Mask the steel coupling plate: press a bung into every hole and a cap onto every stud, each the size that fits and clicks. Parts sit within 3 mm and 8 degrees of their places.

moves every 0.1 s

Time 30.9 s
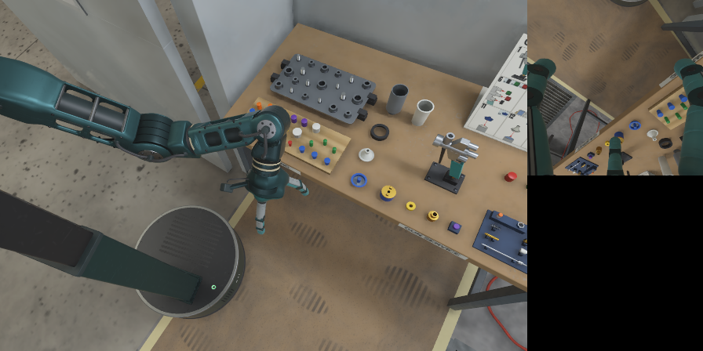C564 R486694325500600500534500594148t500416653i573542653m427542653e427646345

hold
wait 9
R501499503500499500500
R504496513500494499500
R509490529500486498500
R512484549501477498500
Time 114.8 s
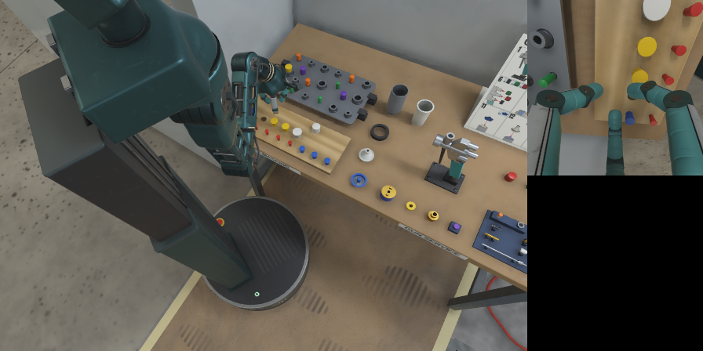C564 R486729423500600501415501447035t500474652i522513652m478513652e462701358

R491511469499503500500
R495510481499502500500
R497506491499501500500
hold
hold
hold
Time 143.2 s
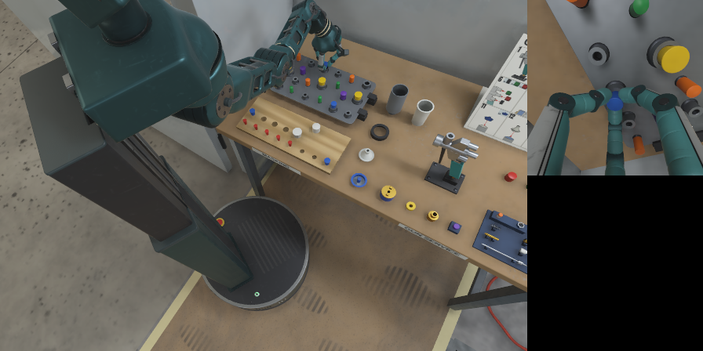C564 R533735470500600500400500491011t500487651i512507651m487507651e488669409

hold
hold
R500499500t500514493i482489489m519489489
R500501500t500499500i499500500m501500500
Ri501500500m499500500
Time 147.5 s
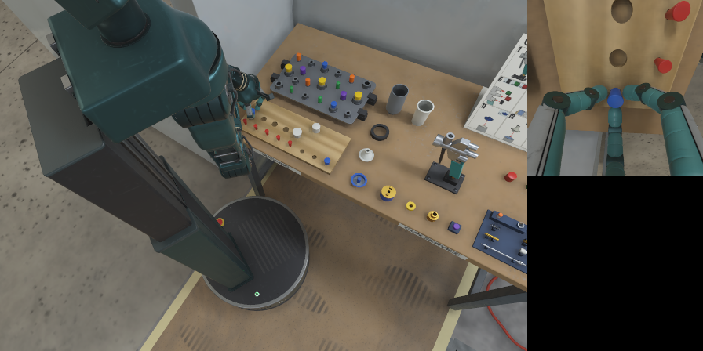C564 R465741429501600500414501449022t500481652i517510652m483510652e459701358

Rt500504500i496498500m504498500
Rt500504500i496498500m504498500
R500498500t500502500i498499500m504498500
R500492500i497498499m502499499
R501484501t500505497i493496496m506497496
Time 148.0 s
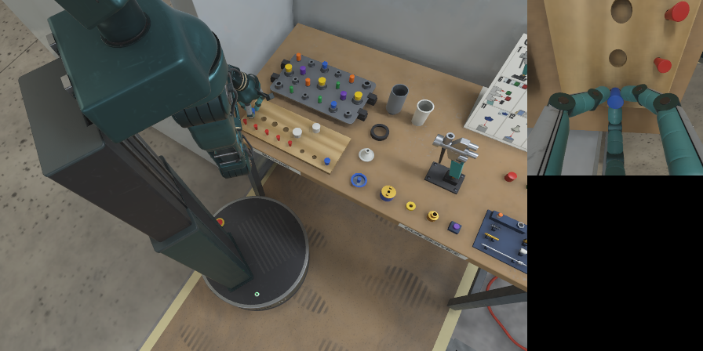C564 R465741429501600500414501449016t500484653i515508653m486508653e459701358

R504473504t500506497i491495495m507496496
R508467508
R519471519
R529481530t500506497m507496496
R536490537
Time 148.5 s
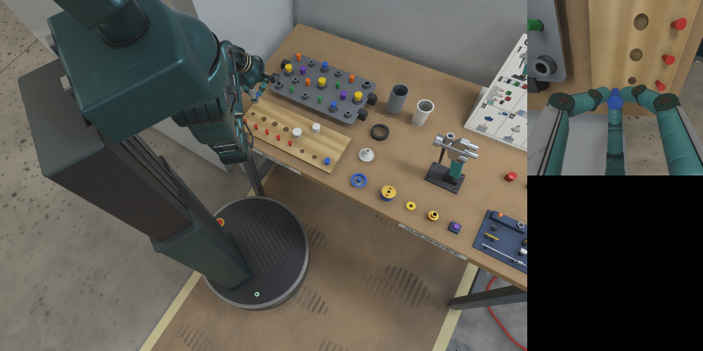C564 R472726437500600500414500450014t500485652i513508652m487508652e460699369

R537496538
R534499534500500500500t500507497i491495495m508495496
R530500529i490494495m509495496
R522500522t500508496i490494494m510494495
R514500514
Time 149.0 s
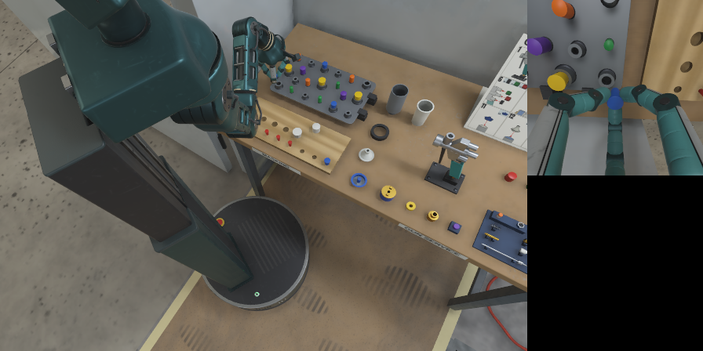C564 R488725454500600499414500449014t500485652i513508652m487508652e465693385

R506500507
Ri490494495
hold
hold
R500512499t500515493i481489489m518489489
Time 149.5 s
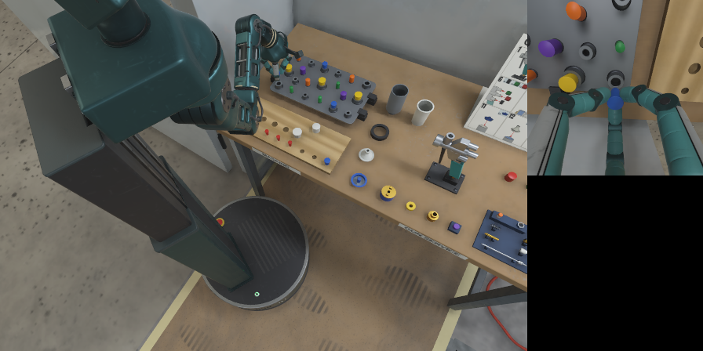C564 R490725456500600500414500449014t500485652i513508652m487508652e466692386

R501522499t500519490i476486484m523487485
R500522498t500519489i476486483m523486484
R500516500
R500517500
R499520499t500521488i473484481m526485481
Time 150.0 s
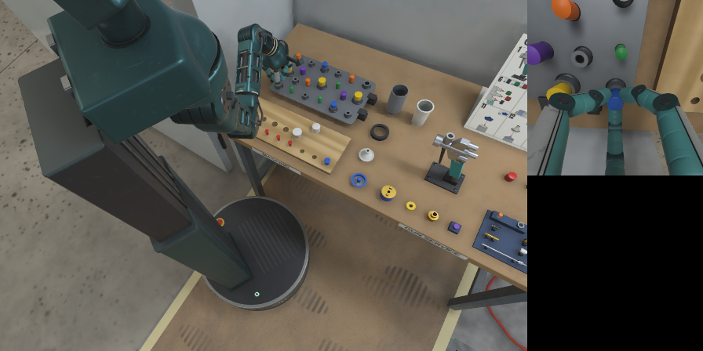C564 R490734456501600500414501449012t500486651i512507651m487507651e466693384

R499517499t500524486i471483478m529483478
Rt500526483i468481474m532482474
R500505500
R500499500
R500497500
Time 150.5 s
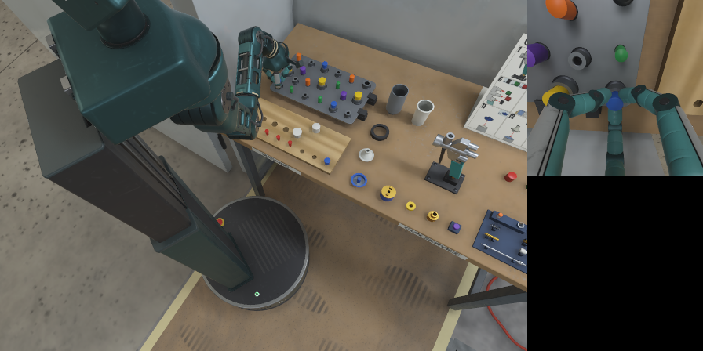C564 R490735456500600500414500449011t500486651i512507651m488507651e466694383

hold
hold
R500499500t500520489i474485482m525485482
R500501500t500507497i491495495m509495495
Rt500499500i501500500m499500500
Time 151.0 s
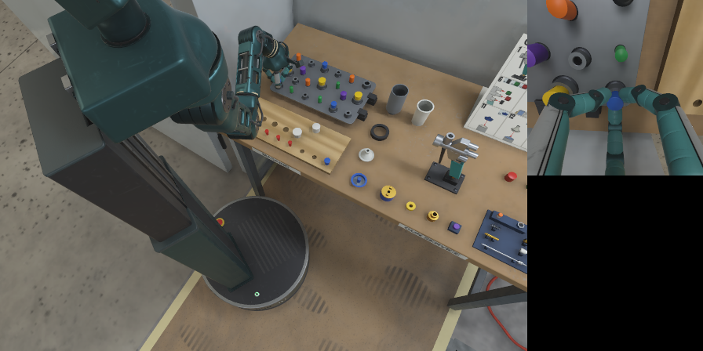C564 R490735456500600500414500449012t500486651i512507651m487507651e466694383

Rt500499500
Rt500499500i501501500m499501500
R500500500t500498500i501501500m499501500
R499492500t500496500i504502500m496502500
R500484497t500495500i505503500m496502500
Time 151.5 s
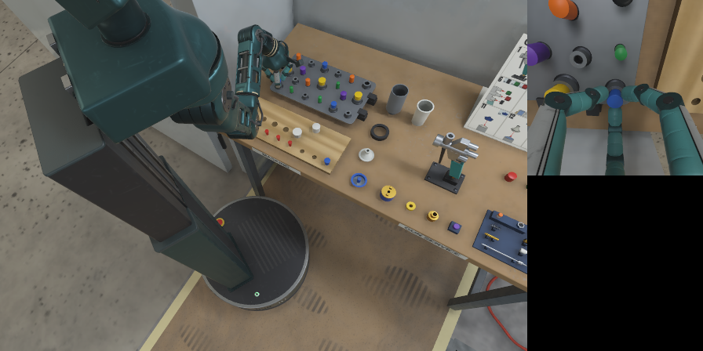C564 R490733456500600500414500449021t500481652i516509652m484510651e466693384

R506482486500503500500m496502501
R512485473500506500500i502501501
R517490460500508500500t500499501i501501501
R520496452500509500500
R522499448499509500500t500499500
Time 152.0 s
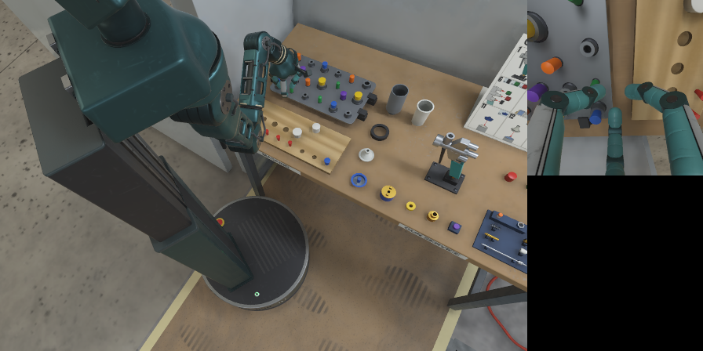C564 R498728438500600501408501460028t500478653i520511653m481511652e467697374

R522500448499508500500
R522501448499508500500
R522501449499509500500
R522500449499509500500
R522500449500509500500
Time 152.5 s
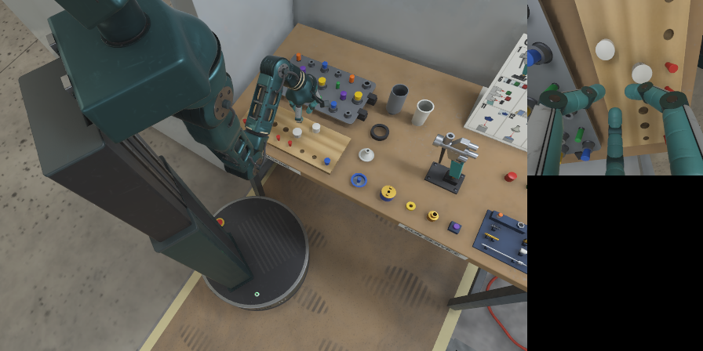C564 R509728413500600500404500474029t500477652i520511653m481511652e466701357

R521500449500510500500
R521500449499510499500
R522501449499508499500
R522502450499507500500
R519505454499507500500
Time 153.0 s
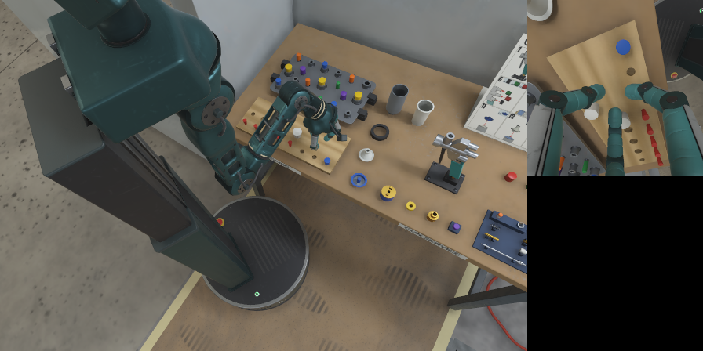C564 R522728384499600501400499491029t500477652i520511653m481511652e460702346

R516508461499507499500
R512510472499506499500
R508509483499505499500
R504505492
R501502498500501500500
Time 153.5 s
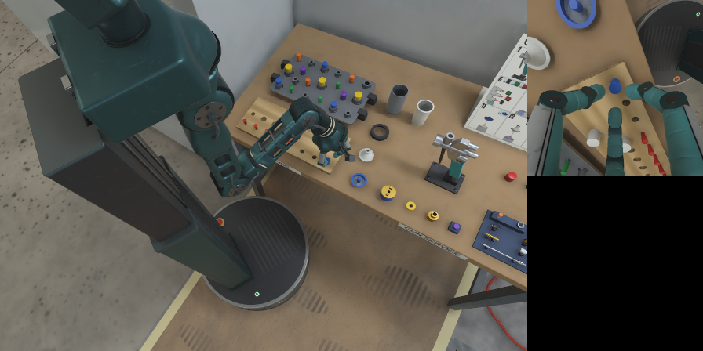C564 R527732374500600500400500499029t500477652i520511653m481511652e457702345

hold
R500500500
R500501500
R500509500
R500518501
R500520501
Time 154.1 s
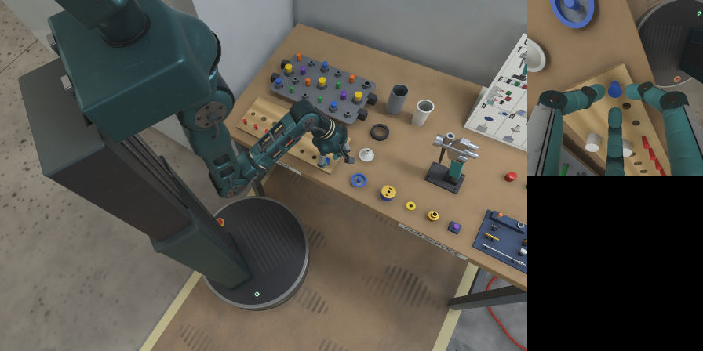C564 R527735374500600500400500499029t500477652i520511653m481511652e455701344

R500516501
R500509500
hold
hold
hold
R500501500t500504500i496497500m504498500
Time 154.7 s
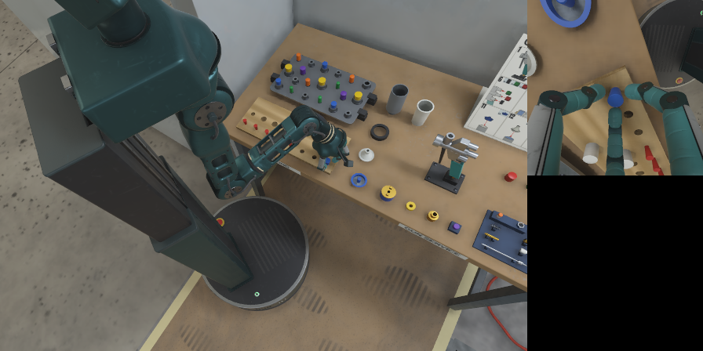C564 R527740374500600500400500499028t500477652i520511653m481511652e454701343

R500503500
Rt500504500i495497500m504497500
Rt500504500i495497500m504497500
Rt500504500i495497500m504497500
R500498500t500504501i495497500m505497500
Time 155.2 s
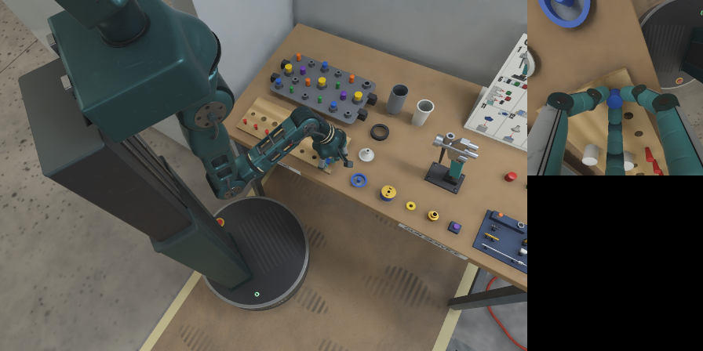C564 R527741374500600500400500499016t500483652i514508653m486508653e454701343

R500492500t500501499i496498498m503498498
R501483501t500505497i492495495m508496495
R503473505t500508495i488493492m511493493
R506467512
R515471525
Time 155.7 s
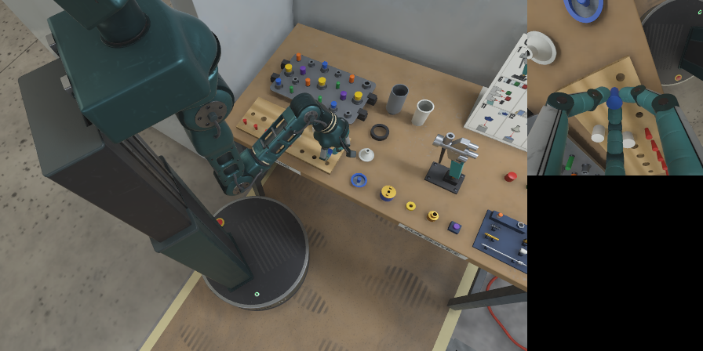C564 R529729377500600501400500499014t500484652i512507652m487508652e459702346

R523481538
R528491546i490494494
R528497547
R528499547
R528500547
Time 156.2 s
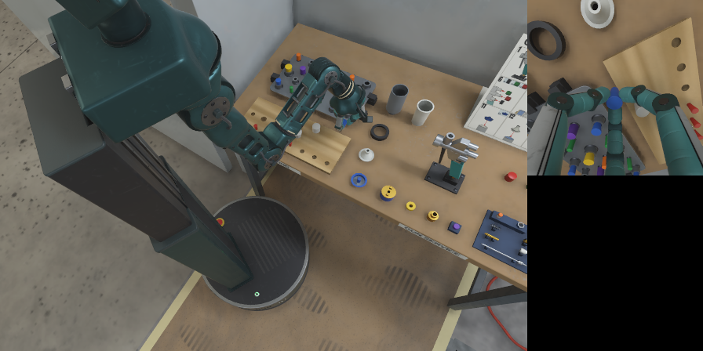C564 R542725402499600500400499499014t500484652i513507652m487508652e479698362

R528500547
R528499547
R528499547
R528499547
R529500546
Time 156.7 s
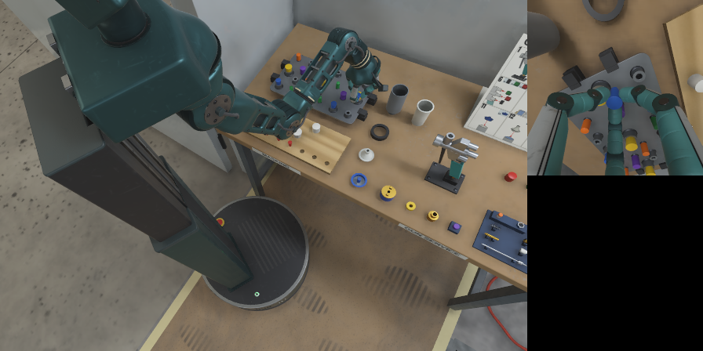C564 R557725427499600500400499499014t500484652i513507652m487508652e494688380

R528500546
R526500542
R522499537
R516499527
R511500517
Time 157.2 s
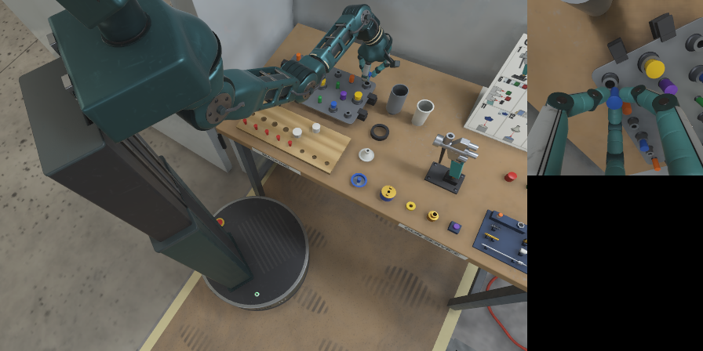C564 R567725446499600500400499499014t500484652i513507652m487508652e505670396

R506500508
hold
hold
R499512499t500510495i486492492m514491491
R499522498t500519490i476486484m524485483
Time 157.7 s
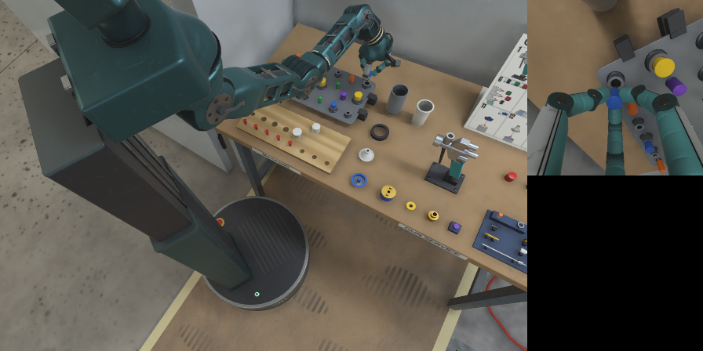C564 R568728447500600500400500499013t500484651i512507652m487507652e506668398

R499523499t500526484i467481473m533481473
R500517500t500526483i467481472m533481472
R500516500
R499520499i468481473
R499517500t500525484
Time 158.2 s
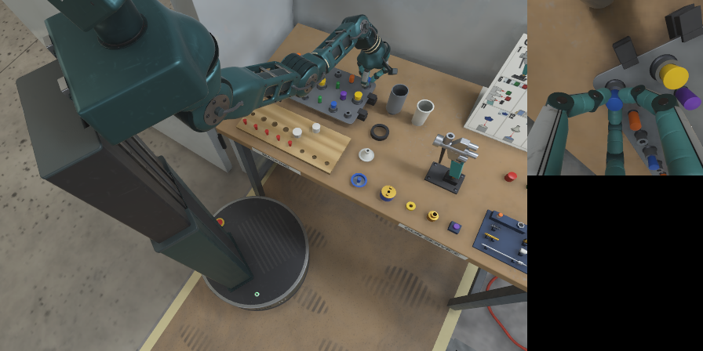C564 R568735447501600501400501499011t500486650i511507651m488507651e507667399

R499514499
R500505500
R500498500
R500497500
hold
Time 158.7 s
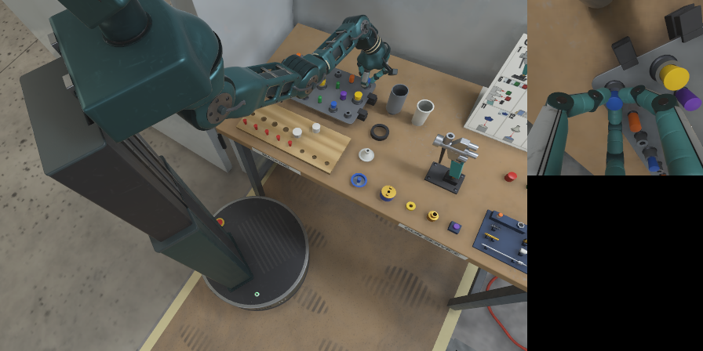C564 R568735447500600500400500499011t500485651i511507651m488507651e506668398

hold
R500499500t500520489i474485481m526485481
R500500500t500507497i490494495m510494495
Rt500499500i501500500m500500501
R500501500m499500500
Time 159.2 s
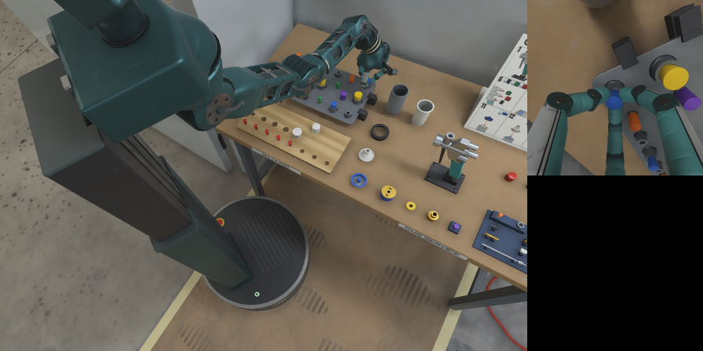C564 R568735447500600500400500499015t500483651i513508652m486508652e507667398

Rt500499499i501501499m499501499
R500500500t500499499
R500493500
R498485498t500499500i501500500
R489481491
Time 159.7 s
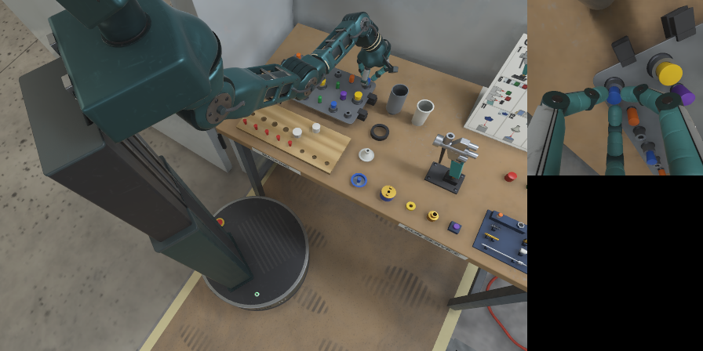C564 R567731446500600500400500499018t500482651i515508651m485509651e506669397

R477484483m499500500
R464491475t500500501i503501501m498501501
R457497470t500499502m497501501
R454500467t500498502i503502501
R455501467
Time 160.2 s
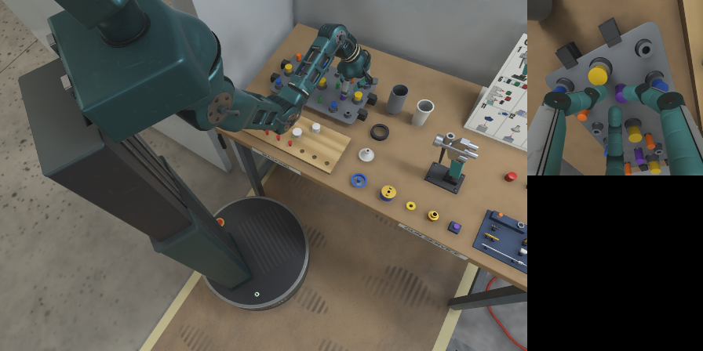C564 R548728432501600501400501499023t500480653i517510652m483510652e491687384

R455501467t500499500
R455501467
R454501467
R454501467
R454501467
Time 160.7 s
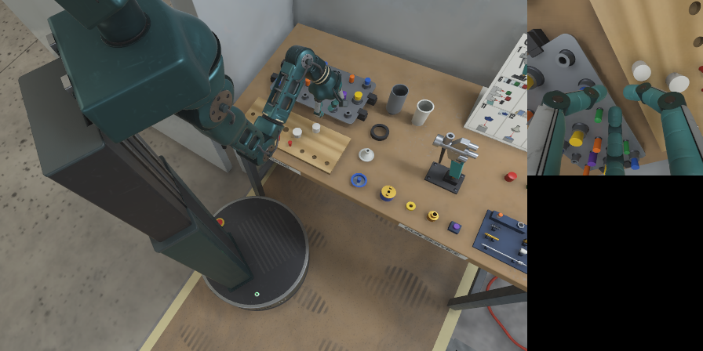C564 R525728414501600501400501499024t500479653i518510652m483510652e475698367

R455501467
R455502467
R456502468
R460506471
R467510476
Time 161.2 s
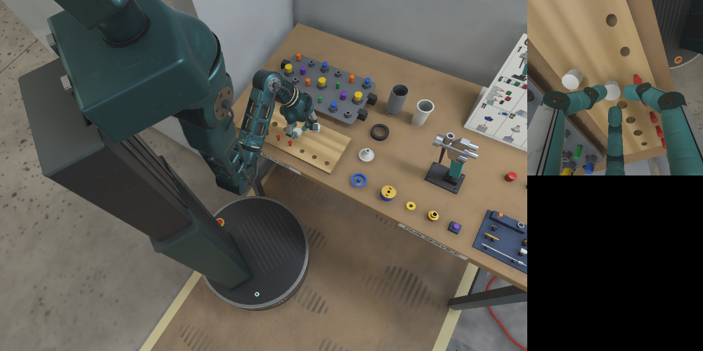C564 R505729399501600501400501499024t500479653i518510652m483510652e460702346

R476511483
R485509490
R493505495
R498502498
hold
hold
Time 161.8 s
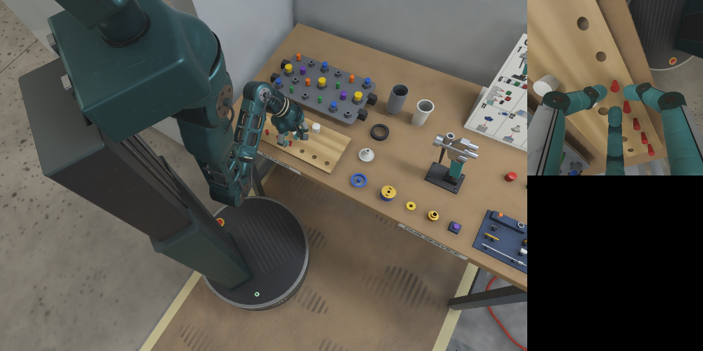C564 R497732393500600500400500499024t500479653i518510652m483510652e457701337

R500510501
R500519501
R500521501
R500516500
R500509500
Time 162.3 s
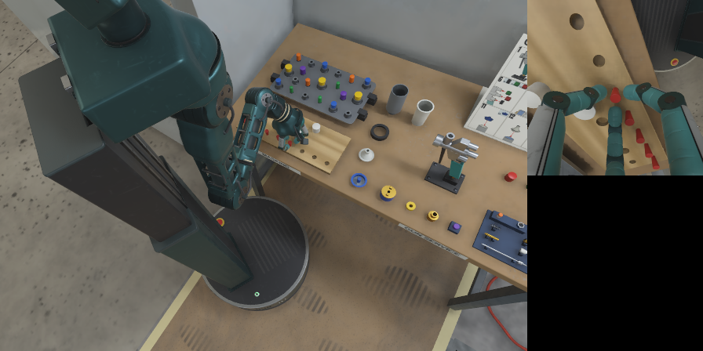C564 R498740393500600500400500499024t500479653i518510652m483510652e456701335

hold
hold
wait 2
R500501500t500503500i498499500m502499500
R500502500t500505500i496497500m504498500
Rt500505500
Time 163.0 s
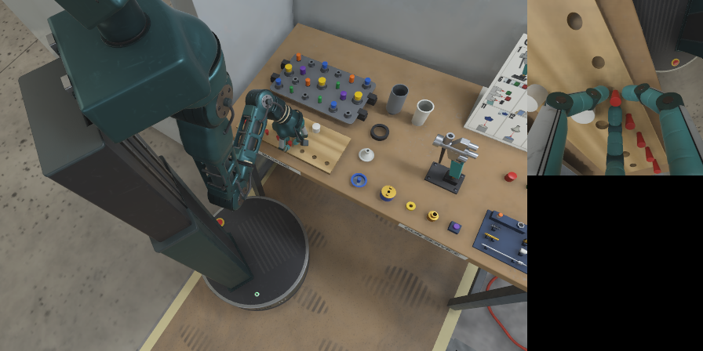C564 R498741393500600500400500499018t500483653i515509653m485509652e455701334

Rt500505500i495497500m504498500
Rt500505500i495497500m504498500
R500499500t500505500i495497500m504498500
R500492500t500503500i497499500m505497500
R501484500t500503498i496497497m504498497
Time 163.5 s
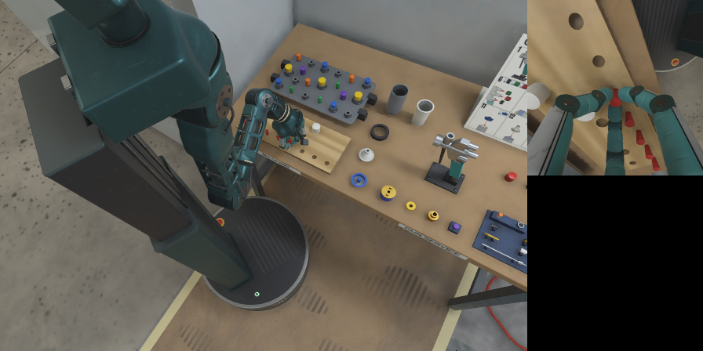C564 R498739393500600500400500499010t500488653i512507654m488507654e456701335

R504474502500501500500t500506496i491495494m508495495
R510468504500502500500t500509495i488493493m511494493
R523471510
R536480516499501500500
R544490519499501500500
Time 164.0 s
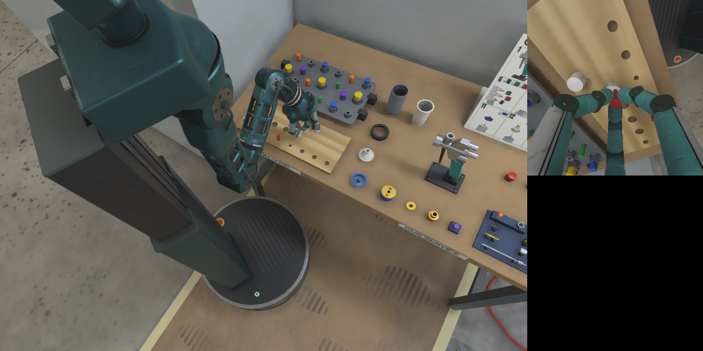C564 R506726398500600500400500501008t500489652i511506652m489506652e461702348

R547496520500502500500
R548499521500502500500
R547500521500503499500
R547500521
R546500520500502499500
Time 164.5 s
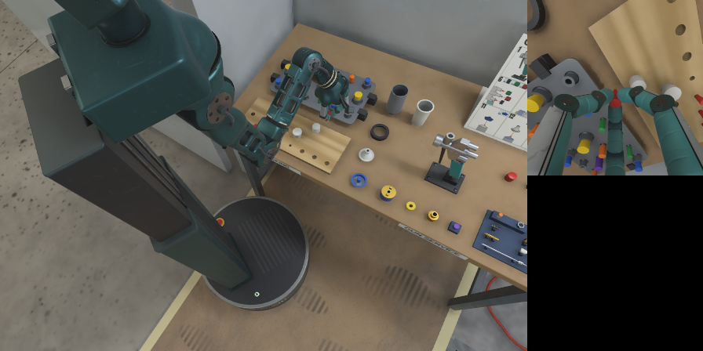C564 R533726410500600500400500505007t500489652i511506652m489506652e476698365

R542499518500503499500
R536500516
R527500512
R517500508
R508499504
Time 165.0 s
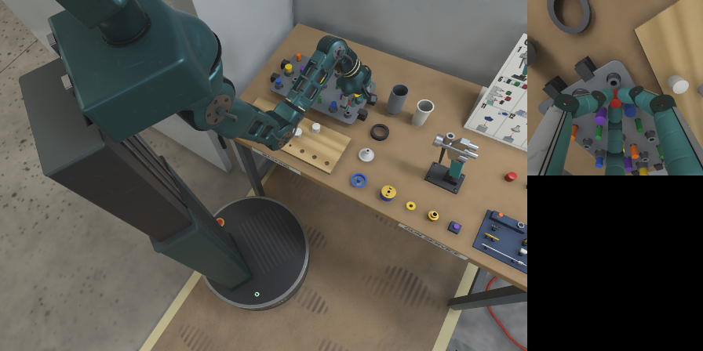C564 R548726417500600500400500508007t500489652i511506652m489506652e488693375

hold
R500500500
hold
R500502500t500510495i486492492m513492492
R499512500t500517490i478487484m522488485
R499521500t500521487i473484479m527485480
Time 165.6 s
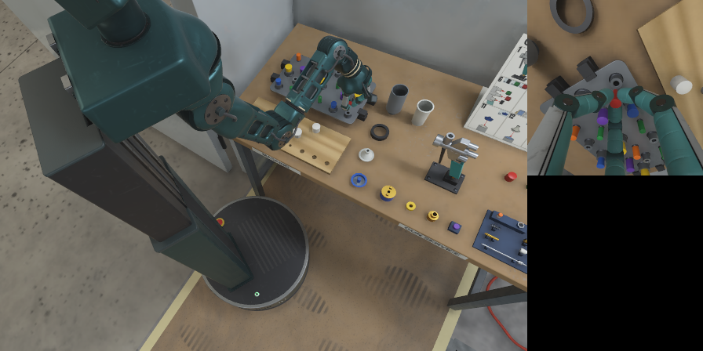C564 R548726417500600500400500508007t500489652i510506652m489506652e487693374

R499522500t500521487i473484479m527485480
R500517500
R500516500
R500519499
R500516499
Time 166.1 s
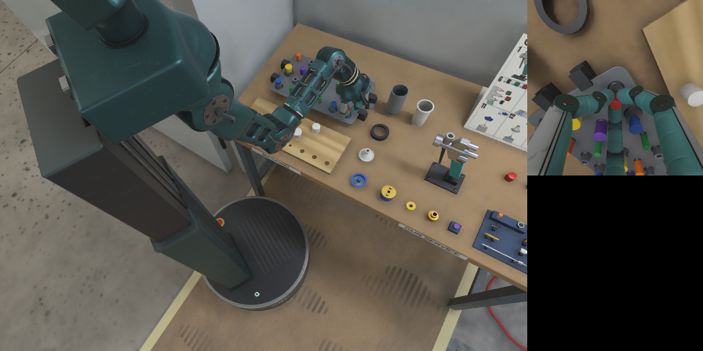C564 R548735417501600500400501507005t500490651i510506651m490506651e486694373

R500511500500501501500
R500504500
R500499500
R500498500
hold
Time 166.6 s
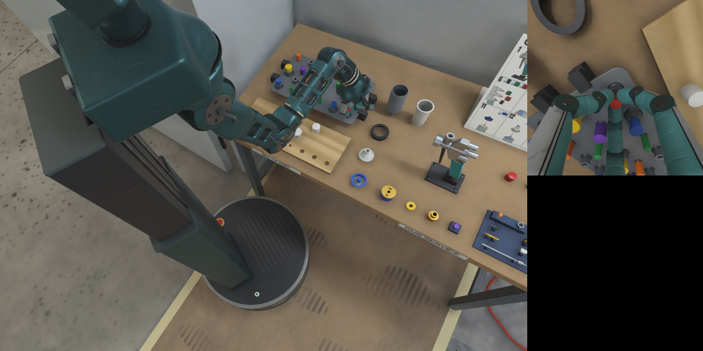C564 R548735417500600500400500508006t500490651i510506651m490506651e486694373

hold
hold
R500500500t500516491i479488485m521488486
R500501500t500506497i492496496m507496496
Rt500499500i501500500m499500500
Rt500499500
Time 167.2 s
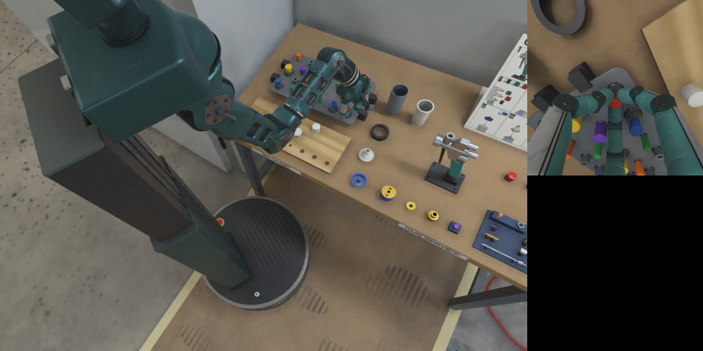C564 R548735417500600500400500508008t500489652i511506652m488507652e486694373

Rt500498500i501501500m499501500
R500500500t500498500i501501500m499501500
R500493500t500495500i504502500m496502500
R498485499t500495500i505503500m496503500
R487481496500498500500t500495500
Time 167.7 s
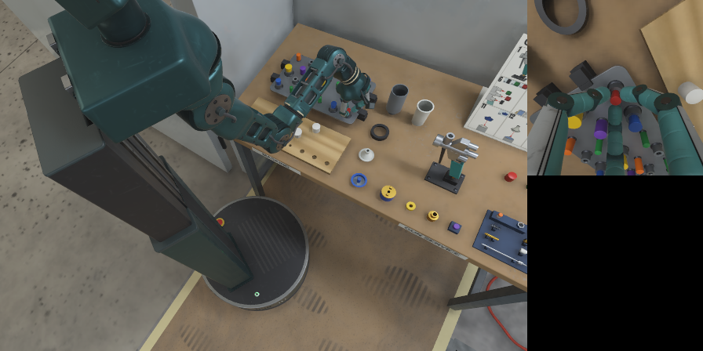C564 R548732417500600500400500508018t500483652i515509652m485509652e486694373

R473484493500496500500
R460491490500495500500
R452496488500495500500
R449499487500494501500
R448501487499493501500
